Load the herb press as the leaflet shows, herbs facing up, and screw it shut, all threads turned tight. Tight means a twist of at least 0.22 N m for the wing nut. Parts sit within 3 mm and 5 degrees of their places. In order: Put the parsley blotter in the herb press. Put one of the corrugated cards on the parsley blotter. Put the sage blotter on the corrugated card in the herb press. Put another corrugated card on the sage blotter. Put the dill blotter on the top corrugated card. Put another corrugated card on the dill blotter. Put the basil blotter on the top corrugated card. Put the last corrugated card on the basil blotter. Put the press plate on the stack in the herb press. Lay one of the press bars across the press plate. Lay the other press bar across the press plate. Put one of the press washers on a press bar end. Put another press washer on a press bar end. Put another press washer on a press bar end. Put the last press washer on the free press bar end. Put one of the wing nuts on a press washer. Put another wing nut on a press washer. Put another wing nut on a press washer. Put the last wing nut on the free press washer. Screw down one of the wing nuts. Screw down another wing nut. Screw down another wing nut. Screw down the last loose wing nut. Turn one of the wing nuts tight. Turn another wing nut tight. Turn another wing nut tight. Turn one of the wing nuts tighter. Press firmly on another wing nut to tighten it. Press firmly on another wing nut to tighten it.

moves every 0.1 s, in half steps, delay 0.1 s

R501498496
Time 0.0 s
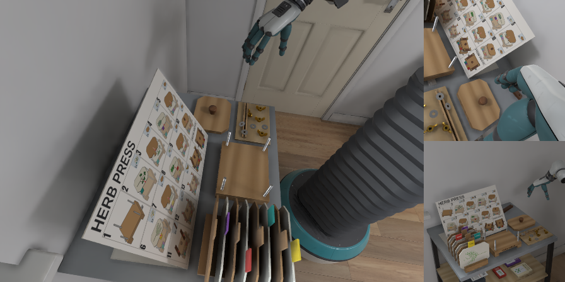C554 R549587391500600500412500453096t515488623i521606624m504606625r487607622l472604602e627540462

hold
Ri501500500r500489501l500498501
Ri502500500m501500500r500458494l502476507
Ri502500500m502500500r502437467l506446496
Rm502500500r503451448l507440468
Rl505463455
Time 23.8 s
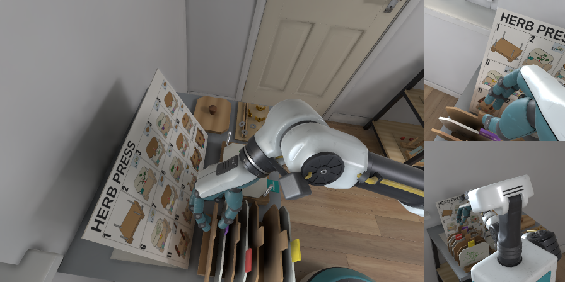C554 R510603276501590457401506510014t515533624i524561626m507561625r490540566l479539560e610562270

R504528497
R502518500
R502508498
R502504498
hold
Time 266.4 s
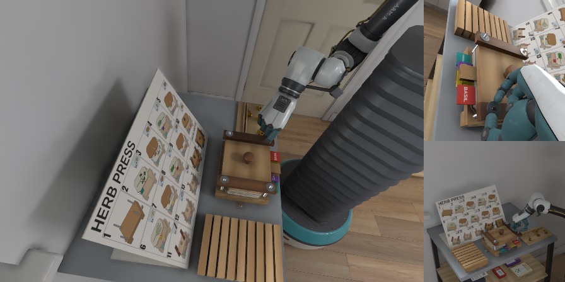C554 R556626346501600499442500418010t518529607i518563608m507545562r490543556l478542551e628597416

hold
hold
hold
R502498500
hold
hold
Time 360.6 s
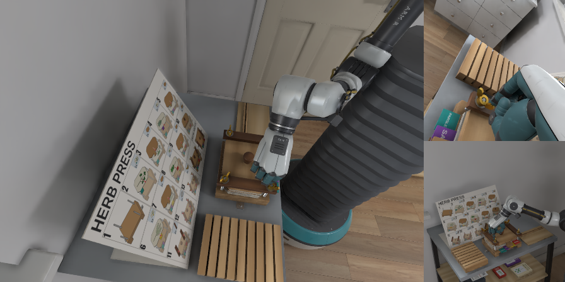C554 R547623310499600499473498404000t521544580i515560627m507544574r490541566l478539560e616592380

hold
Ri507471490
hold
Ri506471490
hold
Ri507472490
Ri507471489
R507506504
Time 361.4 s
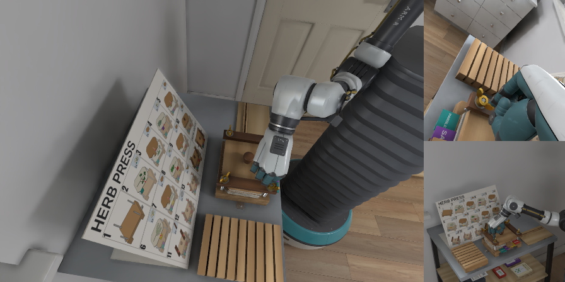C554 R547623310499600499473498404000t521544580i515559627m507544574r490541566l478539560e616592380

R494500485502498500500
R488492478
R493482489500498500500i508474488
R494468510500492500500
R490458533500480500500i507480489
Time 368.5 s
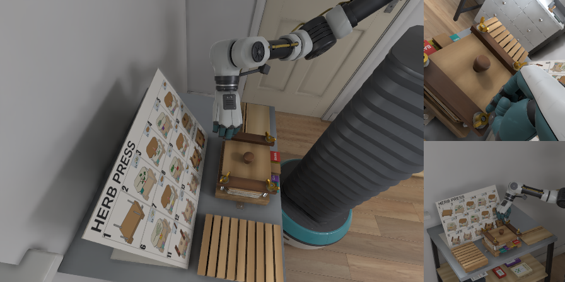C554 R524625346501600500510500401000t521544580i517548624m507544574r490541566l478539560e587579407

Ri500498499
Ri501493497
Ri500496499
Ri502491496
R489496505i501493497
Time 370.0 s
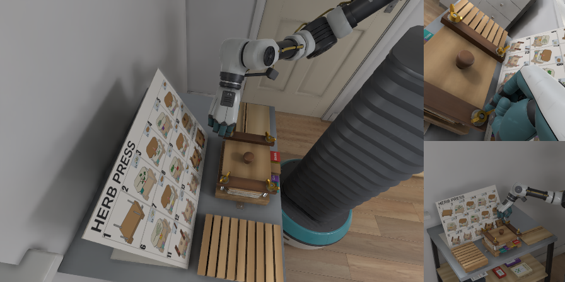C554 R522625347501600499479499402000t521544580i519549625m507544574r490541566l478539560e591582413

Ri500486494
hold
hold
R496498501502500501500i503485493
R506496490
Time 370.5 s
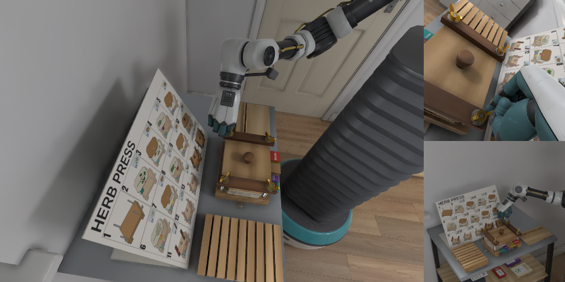C554 R522625347501600499479499402000t521544580i517549625m507544574r490541566l478539560e591582413

R508486492500500500500i503486494
R508472498500498500500i503488494
R515456502500492502500
R525448502500482502500i502493496
R548456501500466500500i499503502
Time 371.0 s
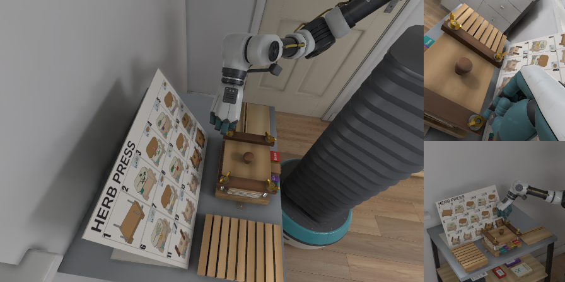C554 R523619346500600499482499402000t521544580i520535619m507544574r490541566l478539560e591582413

R564470499502452500500i498509505
R576486500502442500500i498508504
R582494498500438500500i499506502
R586498499500436500500i500502501
R586498499500436500500i500502501
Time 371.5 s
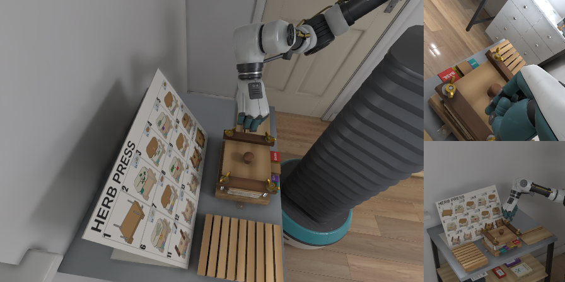C554 R540615346500600500527500404000t521544580i517546624m507544574r490541566l478539560e592581417

R582502500500438500500
R576510500500442500500
R560528500500456500500
R539542499502470500500
R520542499
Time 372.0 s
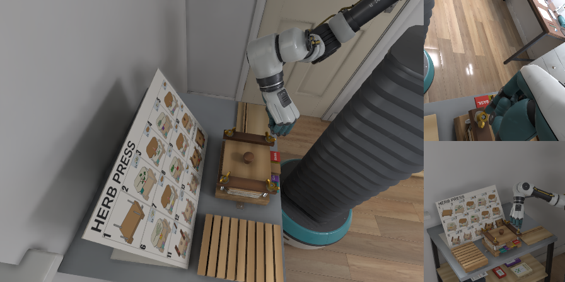C554 R558619346499600499567500426000t521544580i518547624m507544574r490541566l478539560e597586413

R508532498
R502516500500500500500
hold
hold
hold
R501496496
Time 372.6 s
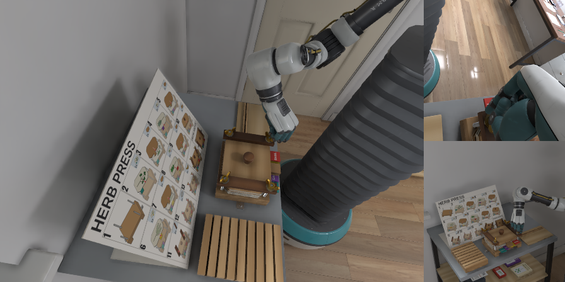C554 R559625346499600500571500429000t521544580i518547624m507544574r490541566l478539560e601588410

R500496492
R501496487
R501496487
R500496490
R498498490
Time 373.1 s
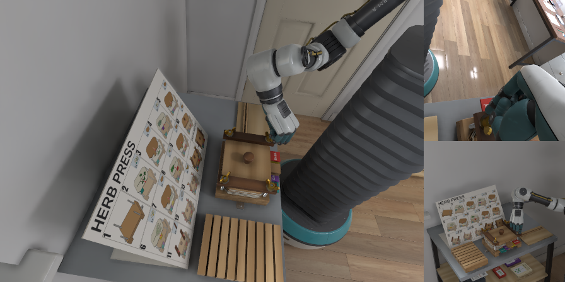C554 R559624344500600500570500429000t521544580i518547624m507544574r490541566l478539560e601588407

R498498490
R495496489
R493496489500500500500i499502501
R491496490
R489496490
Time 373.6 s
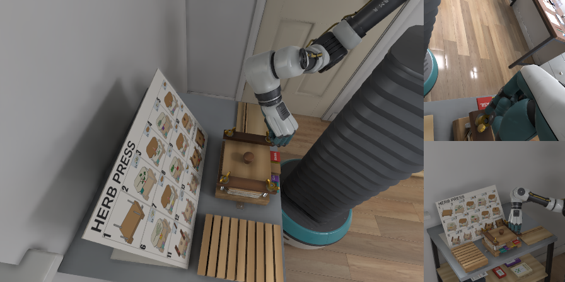C554 R558625342500600500571500429000t521544580i518546624m507544574r490541566l478539560e600588404

R487496491500502500500
R486496493500514500500i499501500
R486496495498528500500
R485496498499536502500
R483496498500540502500i500499500
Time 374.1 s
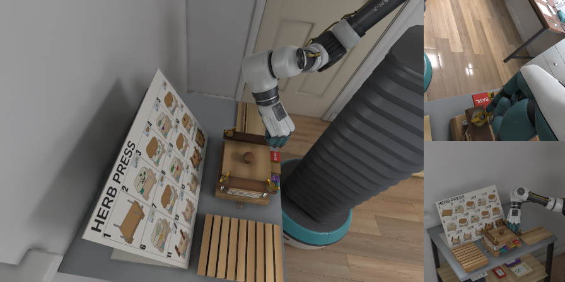C554 R556625341501600500561499421000t521544580i517549625m507544574r490541566l478539560e599588405

R484496500500540502500
R484498502500540502500i500497499
R483498504499540502500i500498499
R500498498500498500500
hold
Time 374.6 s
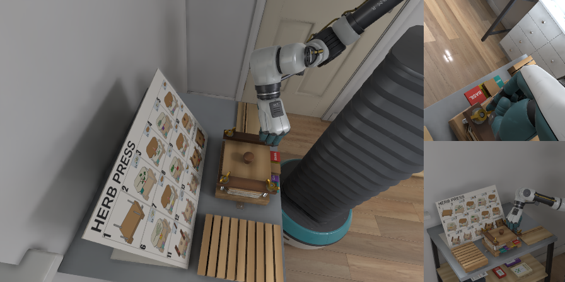C554 R554624342501600500533500406000t521544580i517551625m507544574r490541566l478539560e602589413

Ri501493498
Ri501495499
Ri500497499
hold
Ri500499500
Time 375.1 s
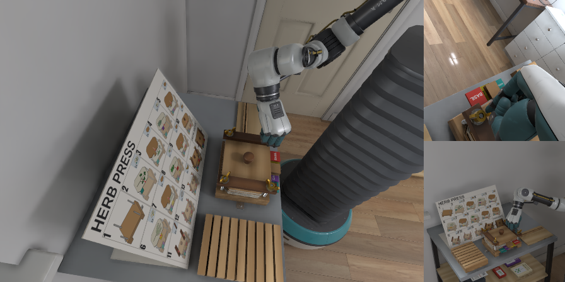C554 R554624341501600500542500409000t521544580i517547624m507544574r490541566l478539560e601589411

R496500501500504502500
R492500502500508502500
R488498503500512502500
R487498507500518502500
R486498510500522502500
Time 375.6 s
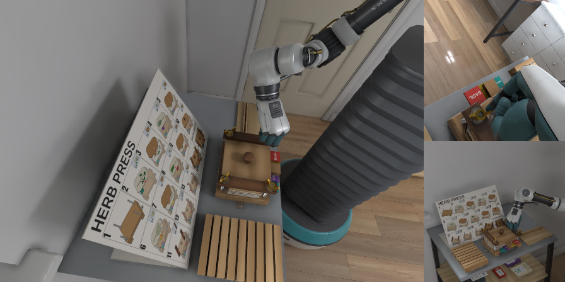C554 R554624342501600500536500407000t521544580i517550625m507544574r490541566l478539560e602589412

R484500510500526502500
R484500512502528501500i500495498
R485500514502530501500
R485500516503530503500i501490497
R485502516501532504500i502486495
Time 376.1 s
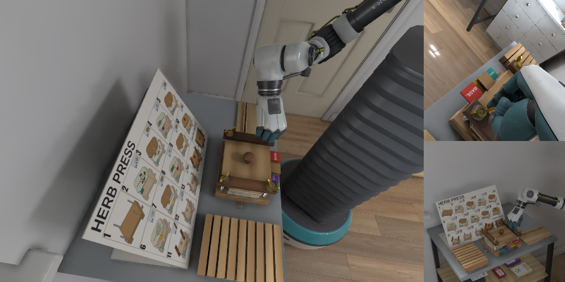C554 R553624344501600500514500401000t521544580i516556627m507544574r490541566l478539560e604589418

R487502514500526502500
R488502511502514501500i502485495
Ri502483494
Ri503482494
hold
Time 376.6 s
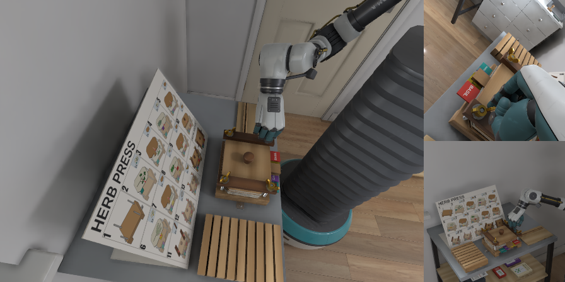C554 R552624344501600499501499400000t521544580i516556627m507544574r490541566l478539560e606589421

hold
Ri501482493
Ri501484494
Ri503483494
hold
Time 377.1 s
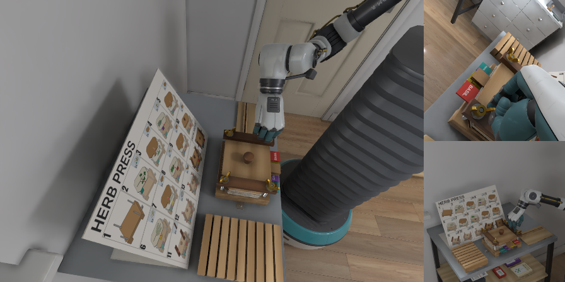C554 R552624344501600499501499400000t521544580i516554626m507544574r490541566l478539560e606589421

R491502515
R490502517i504481492
R490502519i504480492
R491502521i504480492
Ri504480493
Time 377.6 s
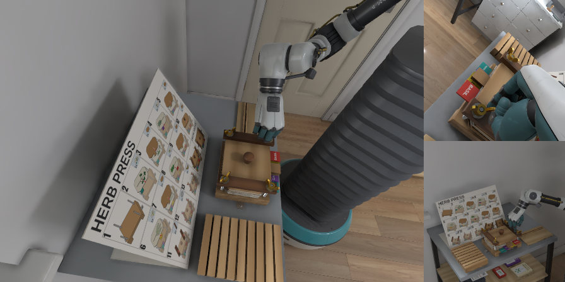C554 R552624344501600499501499400000t521544580i516555626m507544574r490541566l478539560e606589422

hold
Ri504479492
hold
hold
R499500494502500501500
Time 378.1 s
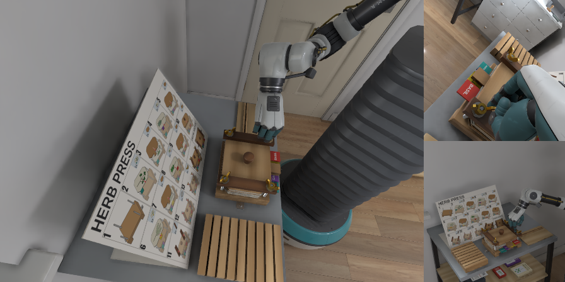C554 R552624345501600499501499400000t521544580i516556627m507544574r490541566l478539560e606589423

R504498476
R504490476500500500500
R500478484i504483492
R486470479500502500500i503487494
R469466465502504501500i502490495
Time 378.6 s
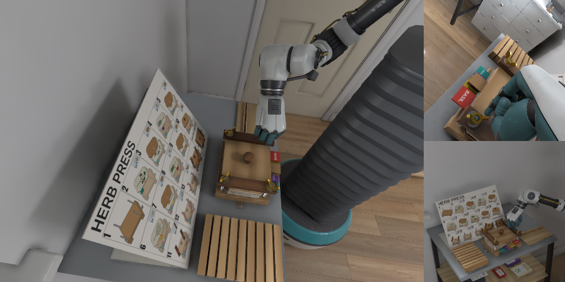C554 R552623341501600499501499400000t521544580i519540621m507544574r490541566l478539560e607591417

R449472443502506501500i501497499
R436482425502506500500i499505502
R429490415500506500500i499507503
R428496417500506502500i499508503
R426504417501506504500
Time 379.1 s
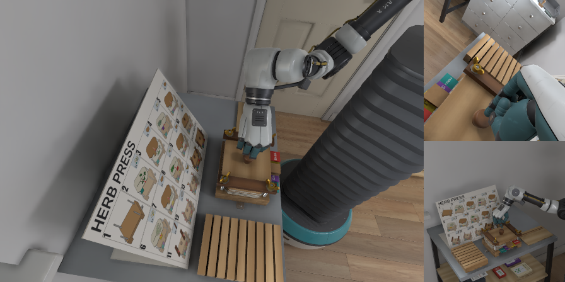C554 R537618324501600500496500400000t521544580i518543623m507544574r490541566l478539560e599587395

R429510421500508502500i499503501
R440518431500506502500
R454522446500506502500
R471522468
R488516486
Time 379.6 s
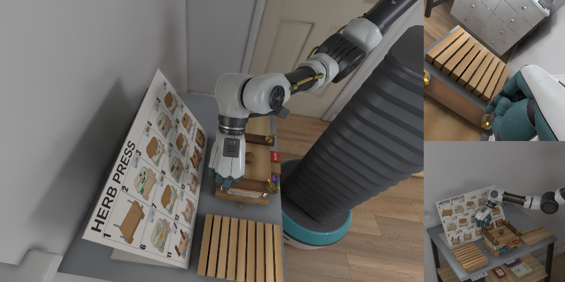C554 R521623307502600501491501400000t521544580i517547624m507544574r490541566l478539560e589573372

R498508499
R502500500
hold
R504498501500500502500
hold
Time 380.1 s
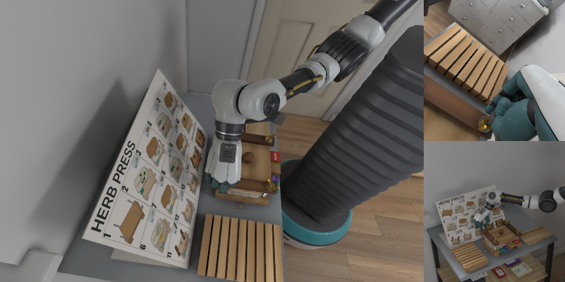C554 R520625306501600501491501400000t521544580i517547624m507544574r490541566l478539560e588570369

hold
R500494500498502500500
R494494501498508500500
R491494504498516500500
R491496504500526500500
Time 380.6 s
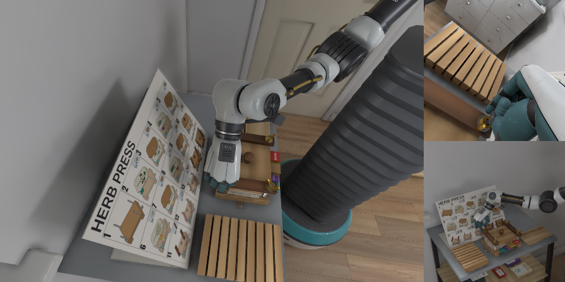C554 R519625306500600500487500401000t521544580i517547624m507544574r490541566l478539560e588571369

R493496504500534500500
R495496503500538502500i500501500
R493496506500538502500
R492496508500538502500i500502501
R490496511500538500500i499503501
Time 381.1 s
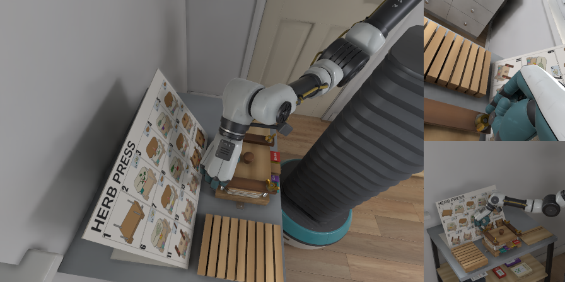C554 R517625307500600500458500409000t521544580i517548624m507544574r490541566l478539560e592575371

R490496511500538502500i499501501
R493498512500538502500i500499500
R495498514500538502500
R496496516502538500500
R498496517502538500500
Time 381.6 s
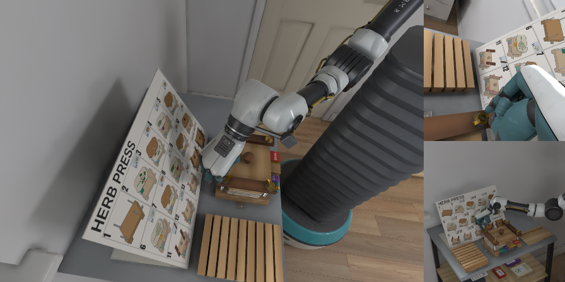C554 R515625309500600499431499428000t521544580i518547624m507544574r490541566l478539560e597579371

R500498516502540501500
R502498518502538501500
R504496517502538501500
R506496517502538500500i499500500
R508498517502538500500
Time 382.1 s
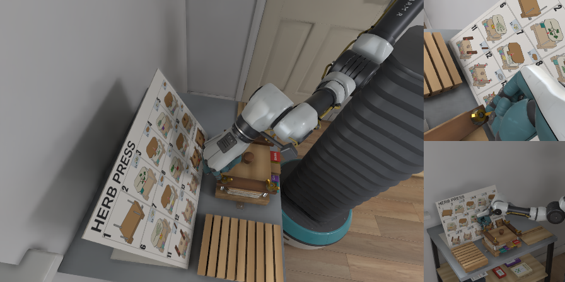C554 R515624311500600499411500455000t521544580i517549625m507544574r490541566l478539560e602581369

R510498516502538500500
R510500516502540501500
R512500516502540501500i500496499
R515500513502538500500
R517500512503538497500i501494498
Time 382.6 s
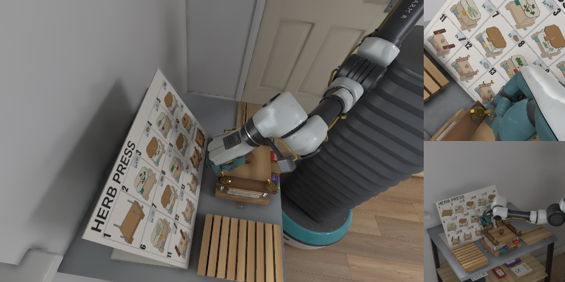C554 R517624313499600499401499488000t521544580i516552626m507544574r490541566l478539560e606582366

R517500510503538497500i501494498
R519500510504538499500
R520500507502538500500i500493498
R504494501500498500500i500492497
Ri501490497
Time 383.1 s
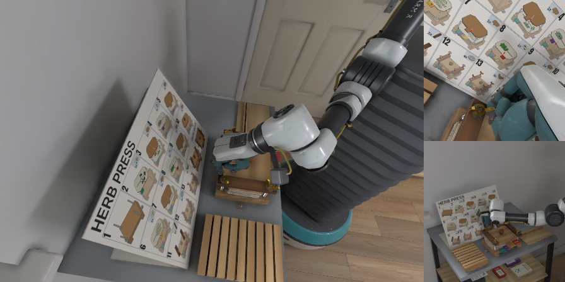C554 R519624314499600499402499519000t521544580i516556627m507544574r490541566l478539560e607579361

Ri501489497
Ri501490497
Ri502489496
R506498500i502487495
Ri502487495
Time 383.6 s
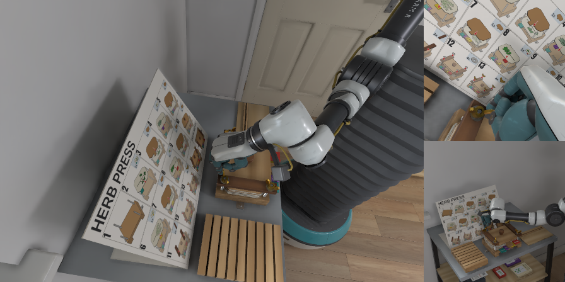C554 R518624314499600499401499510000t521544580i517552626m507544574r490541566l478539560e607580362

R511498501i503485495
R516502504501500498500i503485494
R517504504503500497500i502486495
R521504501i498488495
R526504498503502495500i497487494
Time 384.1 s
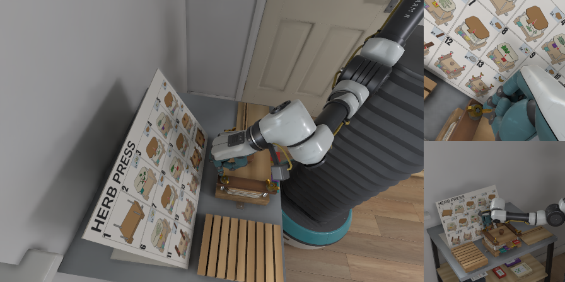C554 R518624315499600500401499511000t521544580i522551626m507544574r490541566l478539560e607580362

R528504497501506496500i499484494
R526504498501514498500i499484494
R528506495501522498500i498479492
R527506491501528496500i496480493
R525506494501530496500i505475491
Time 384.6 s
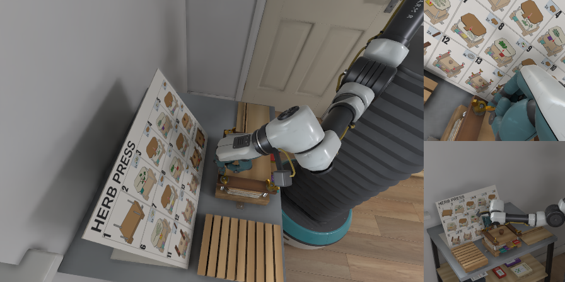C554 R520624314498600500403498523000t521544580i516557627m507544574r490541566l478539560e609579360

R526506496501524496500
R524506498i506473490
Ri507472489
Ri508471488
Ri508471488
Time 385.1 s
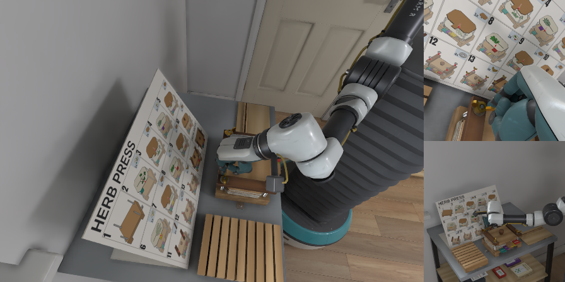C554 R521624313498600500407498536000t521544580i516556627m507544574r490541566l478539560e608577357

Ri508470487
hold
hold
hold
R529504499i509470487
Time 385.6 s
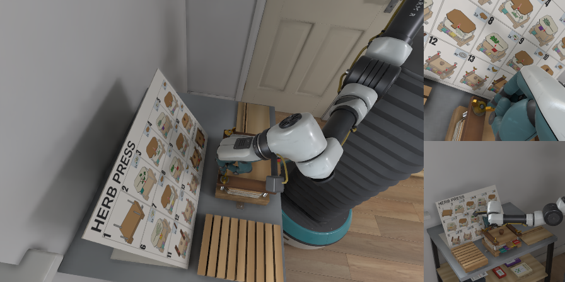C554 R521624314498600500407498536000t521544580i516556627m507544574r490541566l478539560e608577357

R532504502
R533506500
R532506496
R532506494
hold
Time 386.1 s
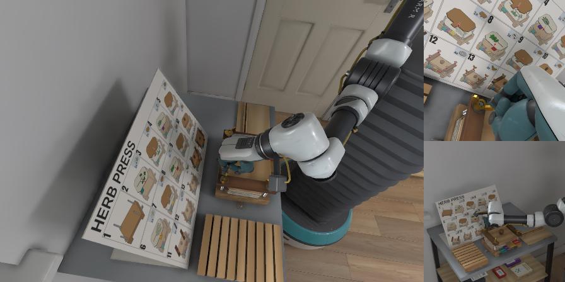C554 R522624314498600500407498536000t521544580i516556627m507544574r490541566l478539560e609578357

Ri509469486
hold
Ri509468486
Ri510467485
hold
hold
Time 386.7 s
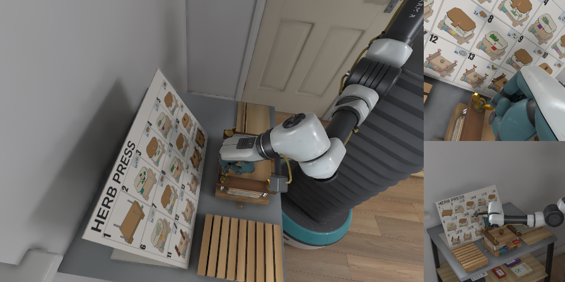C554 R522624314498600500407498536000t521544580i516557627m507544574r490541566l478539560e609578357

R502502501501500498500
R482496509i510466485
R483488508500496500500
R499474502498492500500i509476487
R507462502500480498500i507481489
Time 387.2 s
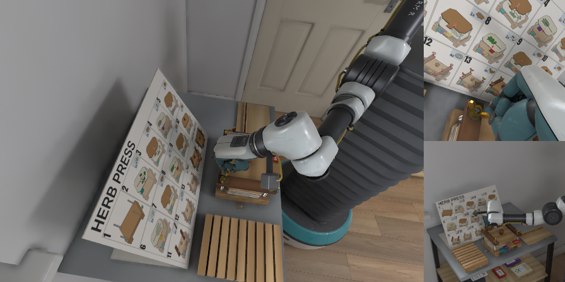C554 R519623315498600501406498535000t521543580i518542622m507544574r490541566l478539560e606577358

R508456508501464498500i507482489
R507464519502450500500i500501500
R504474526500438500500i498511505
R505484528500434500500i498509505
R507492527500432500500i498509504
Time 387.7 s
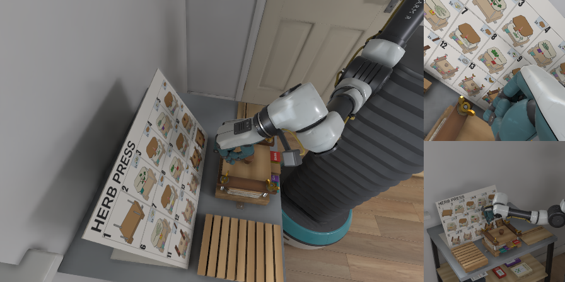C554 R520615318498600500400498502000t521543581i519538620m507544574r490541566l478539560e609583365

R508496525500434500500i499505502
R508496525500434500500
R508494525502432500500
R508496525502432500500i500502501
R509498527500434500500
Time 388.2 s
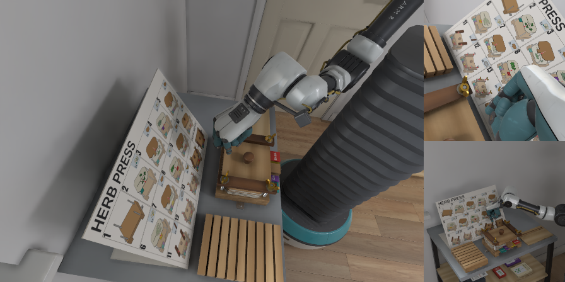C554 R521615325498600500416499446000t521544580i517546624m507544574r490541566l478539560e605588382

R509500527500434500500
R509500527500432498500
R508504525500432498500
R506506525500434498500
R508508525500434500500
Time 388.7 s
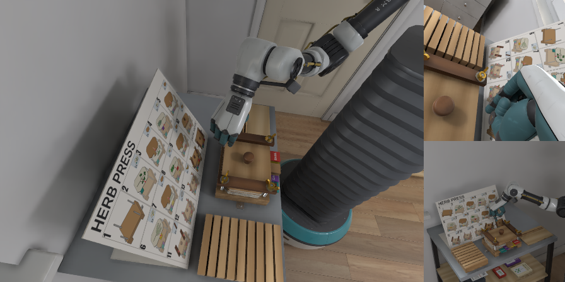C554 R522615332499600499461499408000t521544580i518548625m507544574r490541566l478539560e595585397

R508506525500434500500
R508506525502432500500
R507506527502432500500
R508508525500432500500
R506508525500432500500
